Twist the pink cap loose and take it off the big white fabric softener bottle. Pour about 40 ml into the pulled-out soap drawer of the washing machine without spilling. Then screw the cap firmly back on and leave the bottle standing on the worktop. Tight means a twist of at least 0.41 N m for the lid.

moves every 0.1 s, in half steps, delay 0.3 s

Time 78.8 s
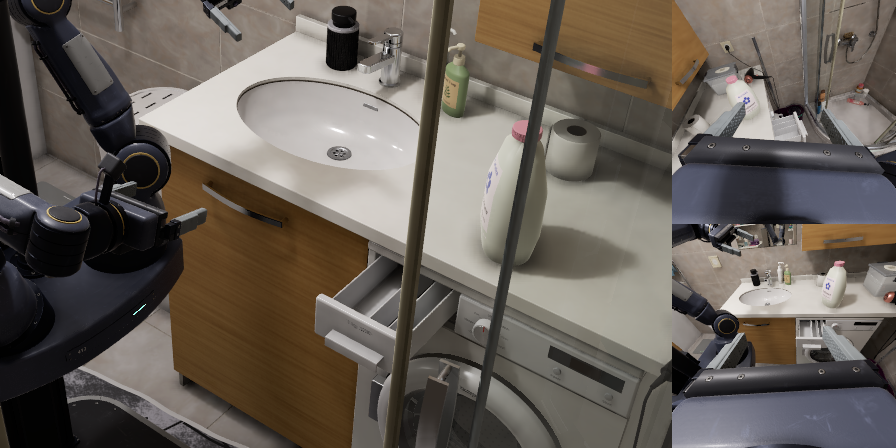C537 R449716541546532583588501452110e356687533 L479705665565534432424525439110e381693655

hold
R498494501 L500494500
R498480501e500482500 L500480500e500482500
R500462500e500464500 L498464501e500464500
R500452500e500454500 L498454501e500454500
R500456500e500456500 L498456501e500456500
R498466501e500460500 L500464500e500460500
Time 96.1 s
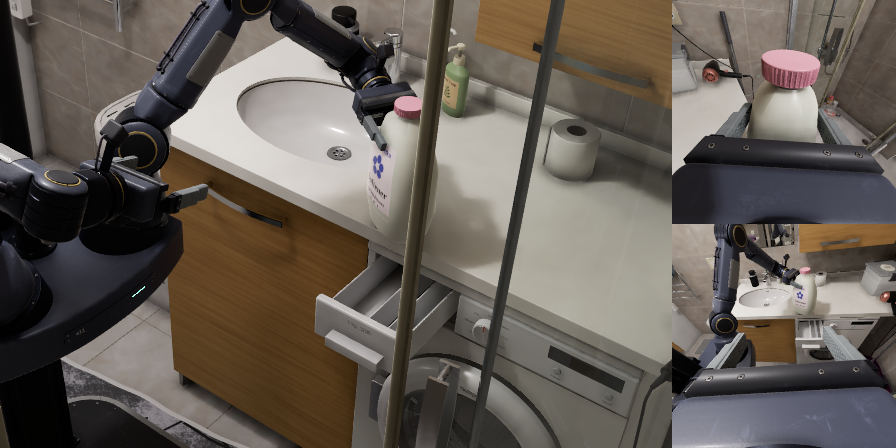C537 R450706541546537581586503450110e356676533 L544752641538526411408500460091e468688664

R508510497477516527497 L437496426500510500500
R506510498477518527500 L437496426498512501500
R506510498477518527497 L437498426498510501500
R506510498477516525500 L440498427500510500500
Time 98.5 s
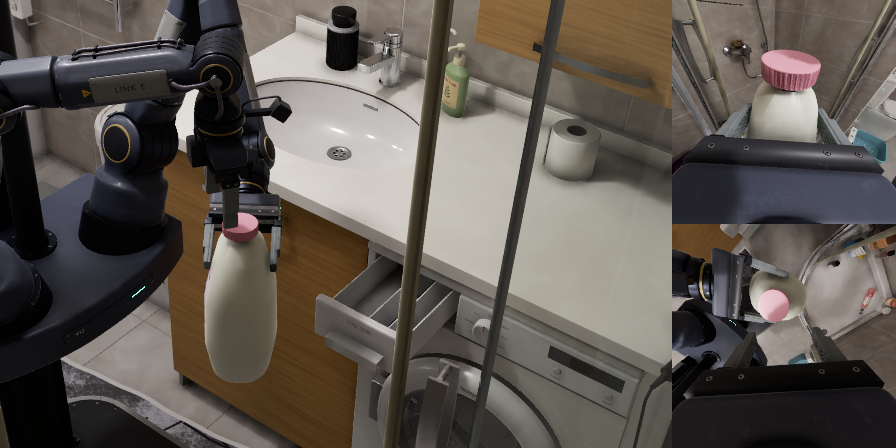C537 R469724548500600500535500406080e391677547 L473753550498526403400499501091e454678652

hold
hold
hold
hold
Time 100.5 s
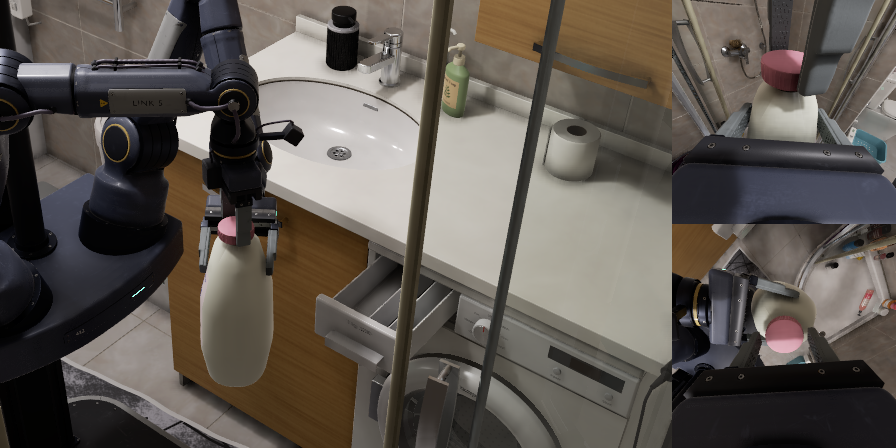C537 R472736551500600496535496406067e394678549 L472753548498526403400500502091e455678652

R496498499500500500460
R496498499500500500460
R498498501500500500460
hold
R496500501500500500460
R496500501500500500460
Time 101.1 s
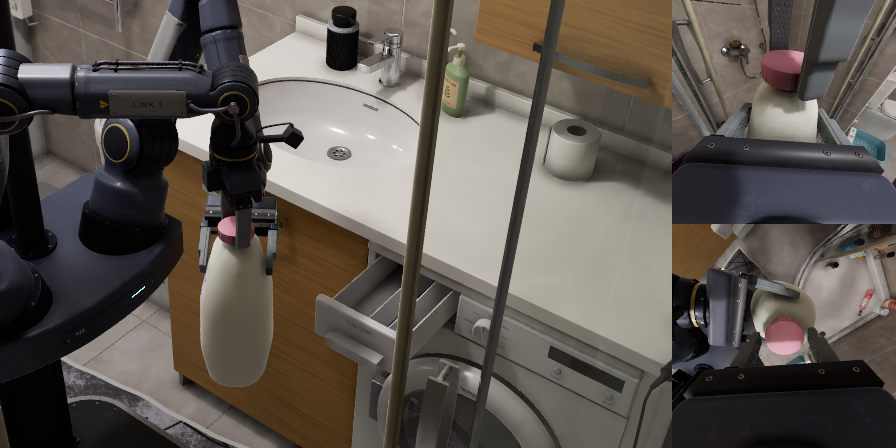C537 R472737551500600496535496406067e394678549 L472753548498526403400500502091e455678652

R496498501500500500490
R496498501500500500490
R496500501500500500490
hold
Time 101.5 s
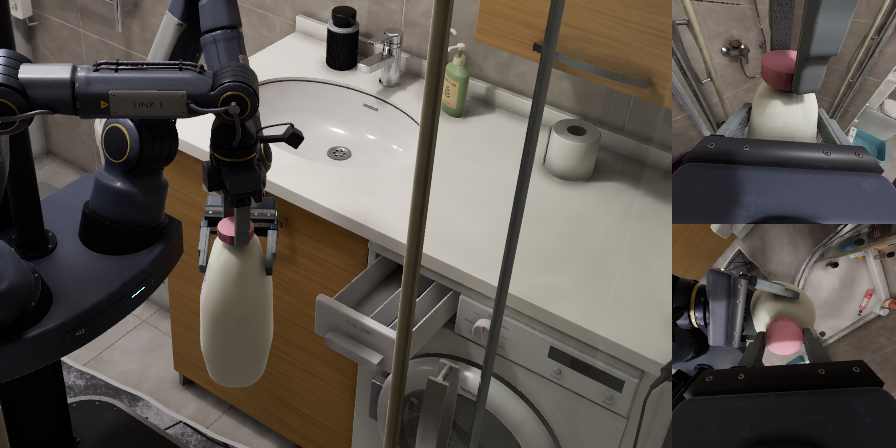C537 R472737551500600496535496406053e394678549 L472753548498526403400500502091e455678652

hold
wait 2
R496498499500486500500
R496498501501470502500
R496498499501446502500
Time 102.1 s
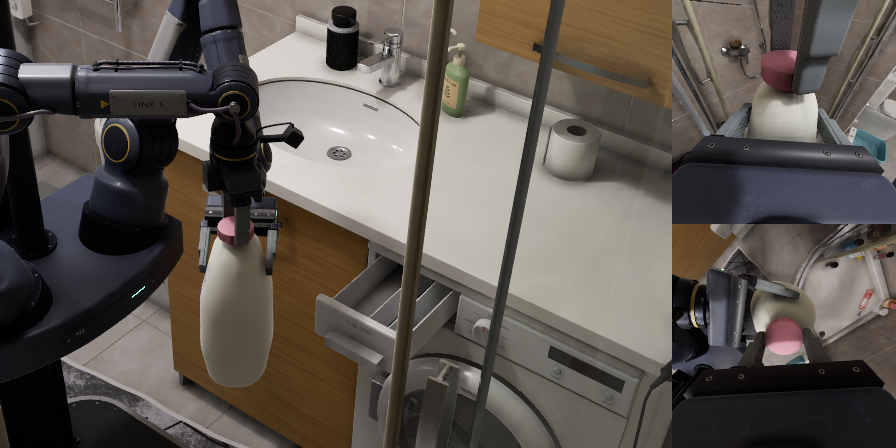C537 R472737551500600496535496406053e394678549 L472753548498526403400500502091e455678652

R496500499499426504500
R496500499499404504500
R496500499500388506500
R496498499500384506500
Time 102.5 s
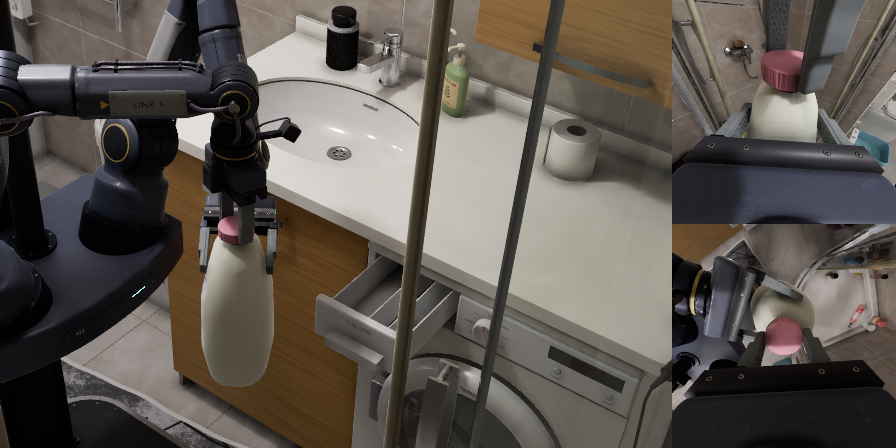C537 R472737551500600496556496418053e394678548 L473753548501526403400500499091e454678652

R496498501502390506500
R496498501502394506500
R496498501500392506500
R496498501500392506500
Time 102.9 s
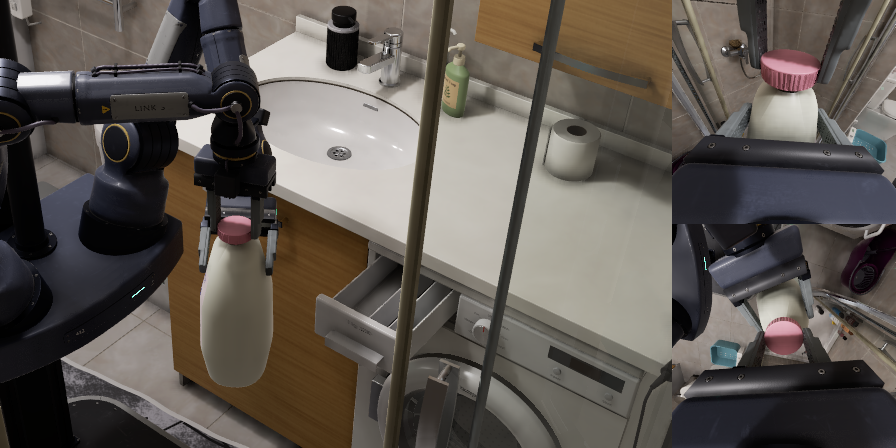C537 R472737551500600495598499481053e394679544 L472753548498526403400500502091e455678652

R496498499502394506500
R496498499502392506500
R496498499500394506500e508510474
R496498501500392506500
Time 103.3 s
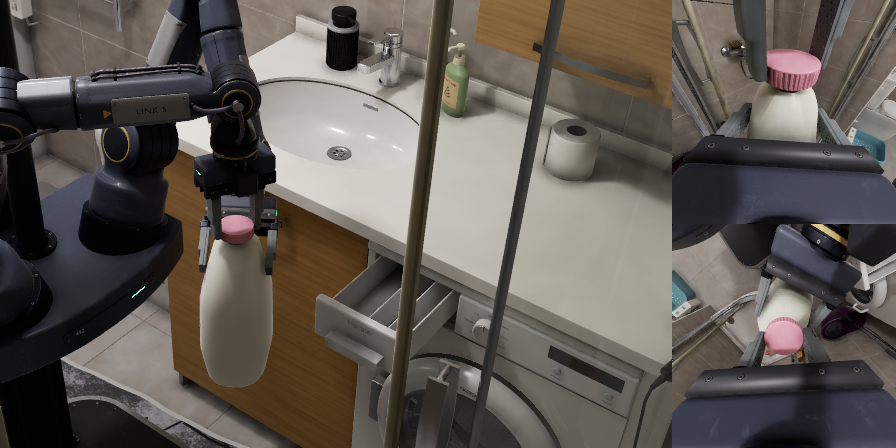C537 R472737551500600495583503556053e395680541 L472753548498526403400499502091e455678652

R496498501500390506500
R496498501500392506500
R496498501500394506500
R496498499500392506500
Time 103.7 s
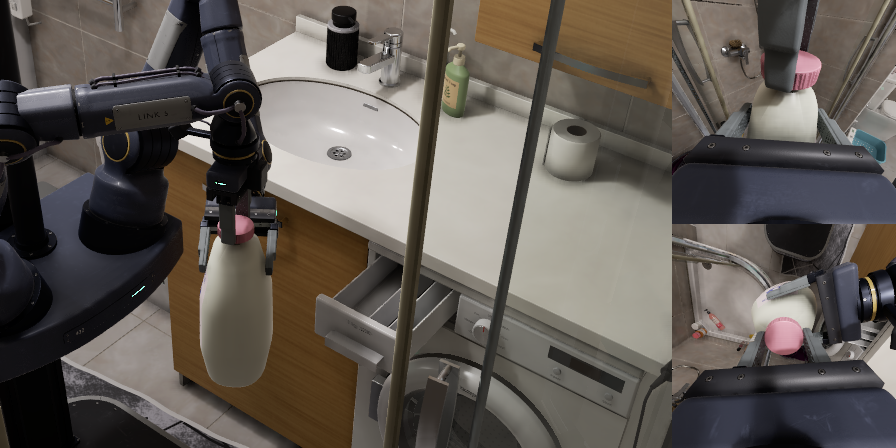C537 R472737551500600496518504598053e396682536 L472753548498526403400499502091e455678651

R496498499499396504500
R496498499499394504500
R496498499497390505500
R496498499497392505500e512518479
